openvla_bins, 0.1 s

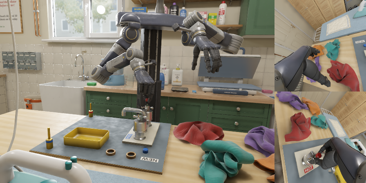R 48 36 901, -3 98 18, 48 17 -86, 7, tips 16 31 124, 15 62 125, 6 44 66, -10 42 59, -22 40 54. L 266 -95 779, -3 98 19, -28 -19 94, 96, tips 15 12 123, 21 -106 124, 4 -106 125, -13 -107 122, -28 -104 102. Base. Camera 352, 3 -98 -18

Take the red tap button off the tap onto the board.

123 128 133 128 117 126 0 128 128 128 128 128 128 128 128 128 128 128 128 128 128 128 128 128 128 128 128 128 255 128 128 128 128 128 128 128 128 128 128 128 128 128 128 128 128 128 128
